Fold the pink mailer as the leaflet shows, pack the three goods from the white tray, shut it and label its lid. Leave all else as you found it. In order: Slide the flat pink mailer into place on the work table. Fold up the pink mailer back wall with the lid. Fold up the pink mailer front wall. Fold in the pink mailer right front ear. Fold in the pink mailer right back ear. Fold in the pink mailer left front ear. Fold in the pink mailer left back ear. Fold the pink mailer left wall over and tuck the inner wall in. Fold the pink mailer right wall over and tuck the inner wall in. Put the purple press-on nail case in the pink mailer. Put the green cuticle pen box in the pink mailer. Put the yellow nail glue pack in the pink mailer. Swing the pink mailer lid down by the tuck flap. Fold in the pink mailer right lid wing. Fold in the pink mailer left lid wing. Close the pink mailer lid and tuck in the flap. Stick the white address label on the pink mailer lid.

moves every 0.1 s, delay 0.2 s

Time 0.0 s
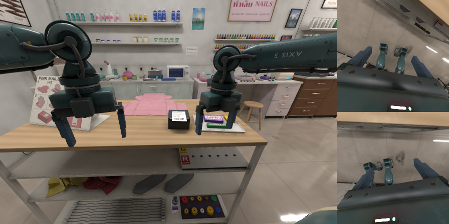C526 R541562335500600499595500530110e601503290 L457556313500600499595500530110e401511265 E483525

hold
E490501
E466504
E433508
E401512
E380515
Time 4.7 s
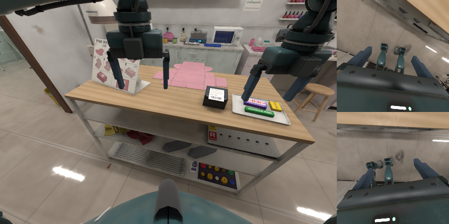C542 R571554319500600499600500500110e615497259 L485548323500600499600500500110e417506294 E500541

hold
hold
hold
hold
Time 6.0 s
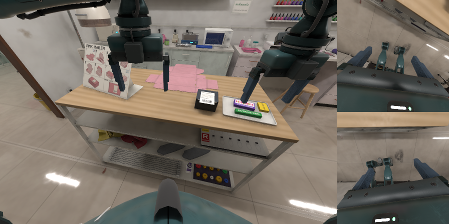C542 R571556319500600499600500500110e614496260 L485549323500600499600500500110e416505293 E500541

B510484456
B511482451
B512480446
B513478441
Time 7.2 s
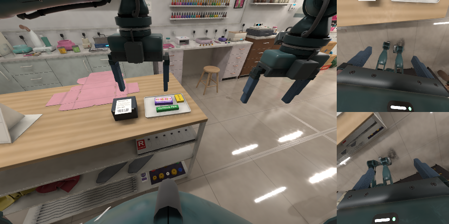C542 R571556319500600499600500500110e613496261 L485549323500600499600500500110e414505291 E500541

B517469417
B518469417
B518468416
B518469416
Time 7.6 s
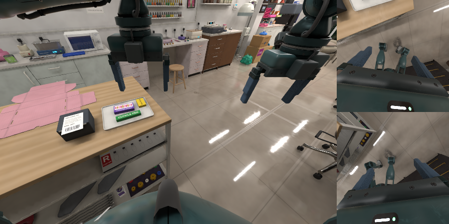C542 R571556319500600499600500500110e613496261 L485549323500600499600500500110e413505290 E500541

B517469416
B517469417
B517469419
B517470420
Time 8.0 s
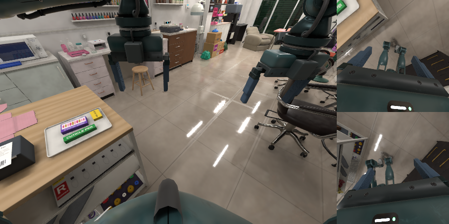C542 R571556319500600499600500500110e613496261 L485549323500600499600500500110e413505290 E500541

B517471423
B516472424
B515473428
B515474431
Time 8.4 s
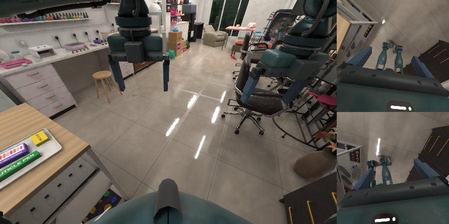C542 R571556319500600499600500500110e613496261 L485549323500600499600500500110e414505291 E500541

B515476434
B514478438
B513479442
B511480446
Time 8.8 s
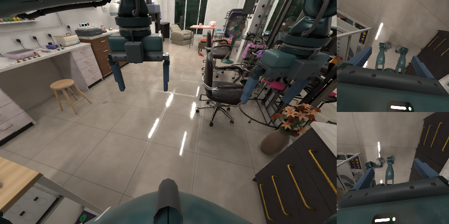C542 R571556319499600499600501500110e613496260 L485549323500600499600500500110e414505291 E500541

B510481451
B510483455
B509486461
B508488465
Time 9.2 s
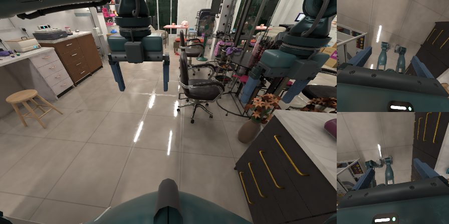C542 R571556319499600499600501500110e614496260 L485549323500600499600500500110e415505292 E500541

B507490472
B506492477
B504494483
B502496488
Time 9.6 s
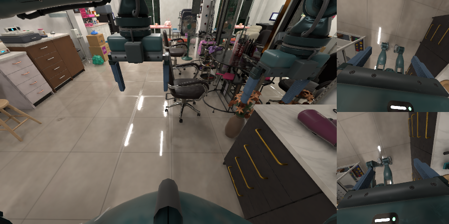C542 R571556319500600499600500500110e614496259 L485549323500600499600500500110e416505293 E500541

B501498494
B502499499
B504500504
B508501507
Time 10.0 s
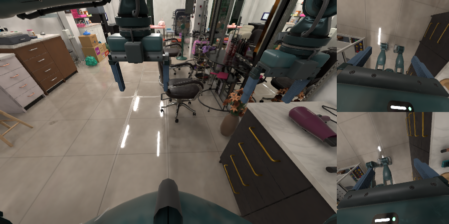C542 R571556319500600499600500500110e615496259 L485549323500600499600500500110e417505294 E500541

B512502510
B516502513
B521502517
B525503520
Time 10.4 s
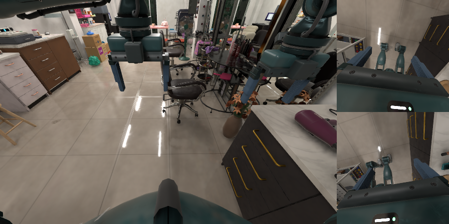C542 R571556319500600499600500500110e616496257 L485549323500600499600500500110e418505294 E500541

B528504523
B531505526
B535505530
B539506533
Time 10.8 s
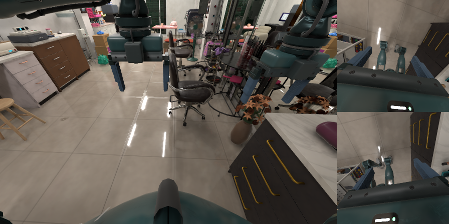C542 R571556319500600499600500500110e616496256 L485549323500600499600500500110e418505294 E500541

B542506535
B545507537
B548507540
B550508543
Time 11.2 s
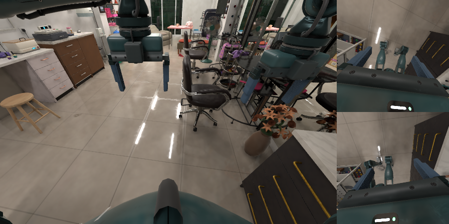C542 R571556319500600499600500500110e616496255 L485549323500600499600500500110e418505293 E500541

B553509545
B556509547
B560509550
B562510552
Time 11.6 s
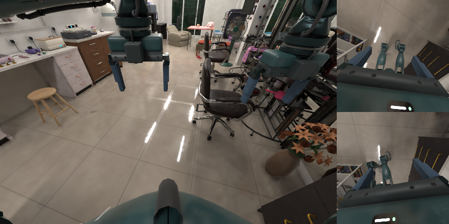C542 R571556319500600499600500500110e616496254 L485549323500600499600500500110e419505293 E500541

B563511552
B565511554
B567511557
B568512557
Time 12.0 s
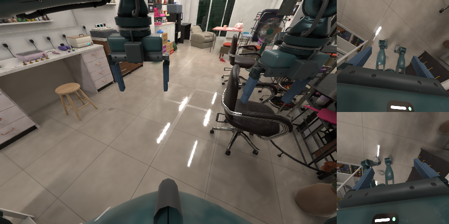C541 R571556319500600499600500500110e616496253 L485549323500600499600500500110e419505293 E500541

B571512559
B571512560
B572513561
B572513561
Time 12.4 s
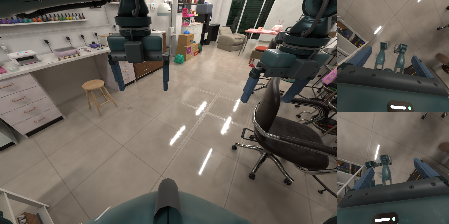C542 R571556319500600499600500500110e616496252 L485549323500600499600500500110e419505292 E500541

B574513562
B573513561
B573513561
B572512561
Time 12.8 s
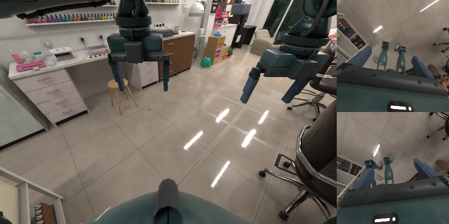C542 R571556319500600499600500500110e616496252 L485549323500600499600500500110e419505292 E500541

B572512561
B572513561
B571513559
B570512559
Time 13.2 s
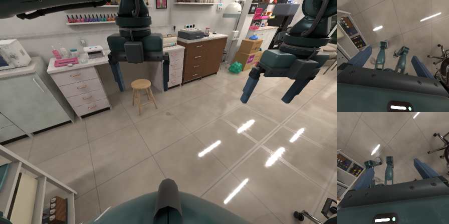C542 R571556319500600499600500500110e616496252 L485549323500600499600500500110e419505292 E500541

B568511558
B568511557
B567511556
B564511554
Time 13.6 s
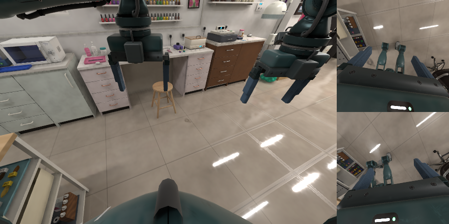C542 R571556319500600499600500500110e616496252 L485549323500600499600500500110e419505292 E500541

B561511552
B560510550
B558509548
B556509546
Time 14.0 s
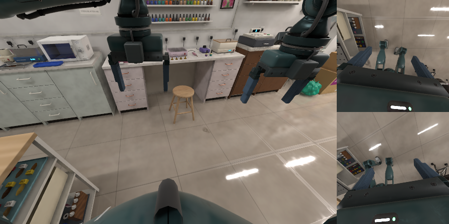C542 R571556319500600499600500500110e616496253 L485549323500600499600500500110e419505293 E500541

B552508544
B549508541
B546507539
B543506536
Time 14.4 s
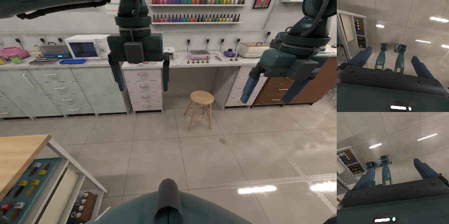C542 R571556319500600499600500500110e616496254 L485549323500600499600500500110e419505293 E500541

B540506534
B537505531
B533505528
B529504524
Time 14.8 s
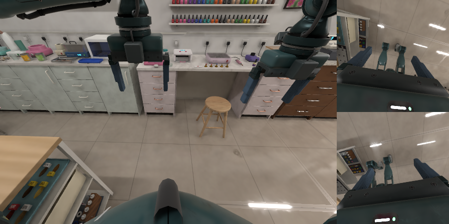C542 R571556319500600499600500500110e616496255 L485549323500600499600500500110e418505293 E500541

B526504522
B522503519
B519502516
B514501511
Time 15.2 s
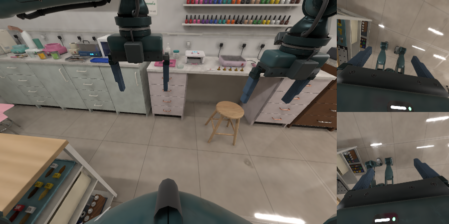C542 R571556319500600499600500500110e616496256 L485549323500600499600500500110e418505294 E500541

B510501508
B506501505
B503501503
B503499502
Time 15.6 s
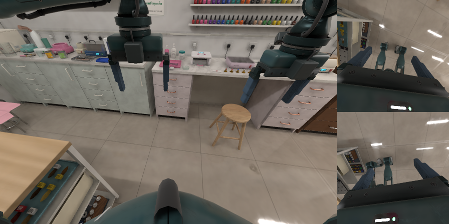C542 R571556319500600499600500500110e615496258 L485549323500600499600500500110e417505294 E500541

B505497505
B509495509
B513493514
B517490518
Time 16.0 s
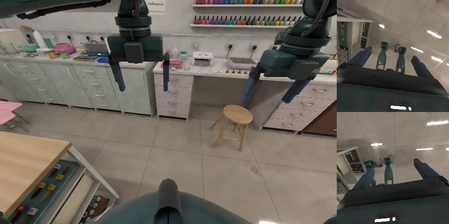C542 R571556319500600499600500500110e615496258 L485549323500600499600500500110e417505294 E500541

B521488521
B524487524
B527485528
B530484532
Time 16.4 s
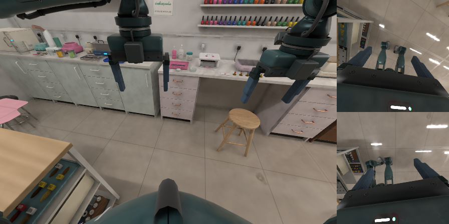C541 R571556319500600499600500500110e615496256 L485549323500600499600500500110e417505294 E500541

B534482535
B538480538
B540479541
B544477545
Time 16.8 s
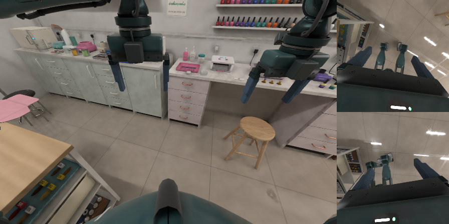C542 R571556319500600499600500500110e615496255 L485549323500600499600500500110e417505294 E500541

B546476548
B549475551
B552473553
B553472554
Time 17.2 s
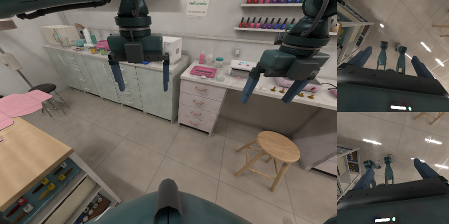C542 R571556319500600499600500500110e614496254 L485549323500600499600500500110e417505294 E500541

B556471557
B558471559
B561470562
B562469563
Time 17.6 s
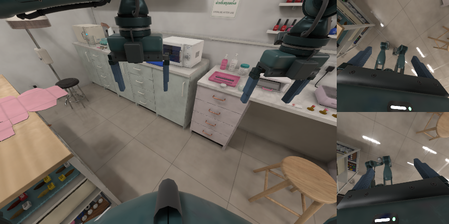C542 R571556319500600499600500500110e614496253 L485549323500600499600500500110e417505293 E500541

B563468564
B564468565
B566467567
B565467566
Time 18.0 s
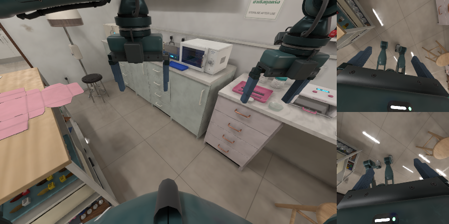C541 R571556319500600499600500500110e614496253 L485549323500600499600500500110e417505293 E500541

B566467567
B565468567
B567467568
B566467567
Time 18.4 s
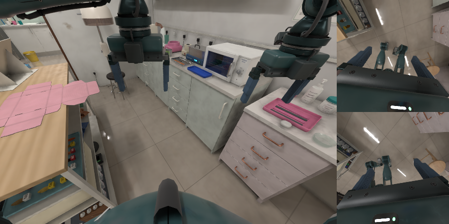C542 R571556319500600499600500500110e614496252 L485549323500600499600500500110e417505293 E500541

B566467567
B565467567
B565468566
B563469563
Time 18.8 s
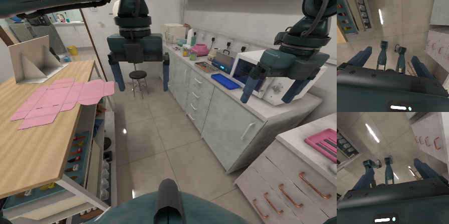C541 R571556319500600499600500500110e614496252 L485549323500600499600500500110e417505293 E500541

B561469562
B559470561
B559470561
B557471557
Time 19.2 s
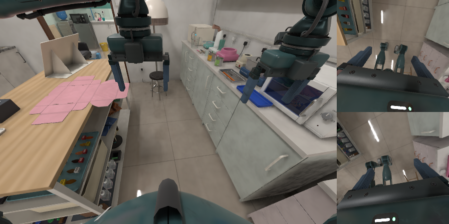C542 R571556319500600499600500500110e614496253 L485549323500600499600500500110e417505293 E500541

B555472555
B553473554
B550474552
B547475548
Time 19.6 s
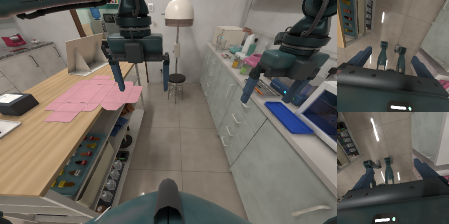C542 R571556319500600499600500500110e614496254 L485549323500600499600500500110e417505293 E500541

B544477545
B541479542
B538480540
B535481537
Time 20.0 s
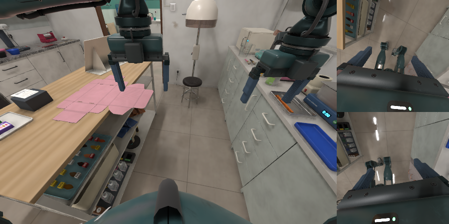C542 R571556319500600499600500500110e614496255 L485549323500600499600500500110e417505293 E500541

B532482533
B528484529
B525486526
B522489522
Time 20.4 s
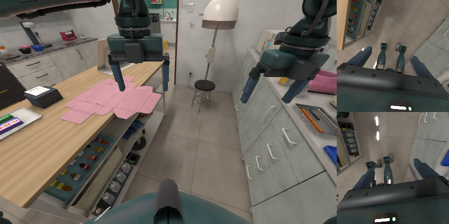C542 R571556319500600499600500500110e615496256 L485549323500600499600500500110e417505294 E500541

B518490519
B513492515
B510494511
B507497506
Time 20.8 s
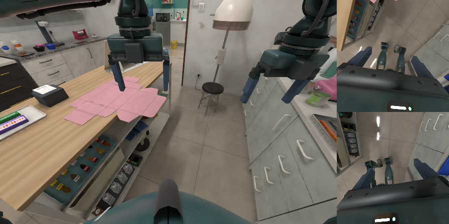C542 R571556319500600499600500500110e615496257 L485549323500600499600500500110e417505294 E500541

B503498503
B501498502
B502497505
B505494509
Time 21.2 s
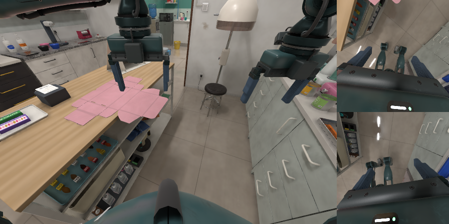C542 R571556319500600499600500500110e615496258 L485549323500600499600500500110e417505294 E500541

B508491513
B510487518
B512485522
B514483525
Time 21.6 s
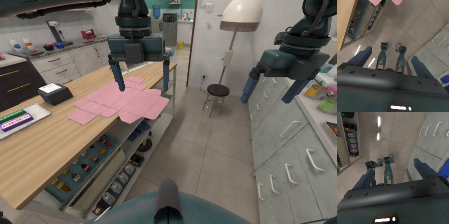C542 R571556319500600499600500500110e615496257 L485549323500600499600500500110e417505294 E500541

B516480528
B518477532
B520476536
B521474539
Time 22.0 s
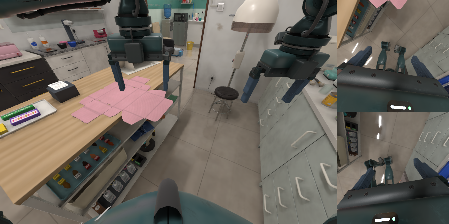C542 R571556319500600499600500500110e615496256 L485549323500600499600500500110e417505294 E500541

B523472542
B524470544
B526469546
B527467548
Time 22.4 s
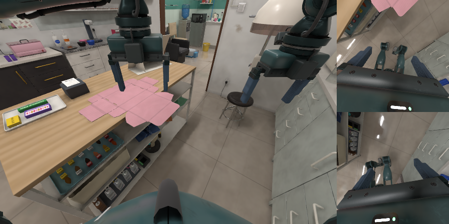C542 R571556319500600499600500500110e614496256 L485549323500600499600500500110e417505295 E500541

B529466551
B529465552
B530464554
B531463555
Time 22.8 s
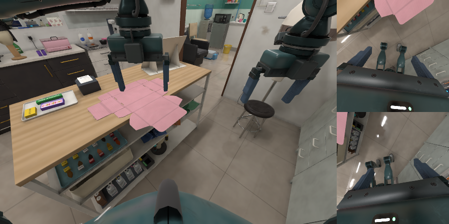C542 R571556319500600499600500500110e614496255 L485549323500600499600500500110e416505295 E500541

B532463555
B532462556
B531462556
B531463556
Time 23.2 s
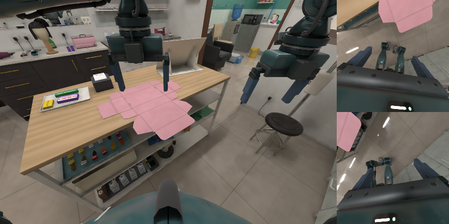C542 R571556319500600499600500500110e614496255 L485549323500600499600500500110e416505294 E500541

B531464554
B531464554
B530465552
B529465551
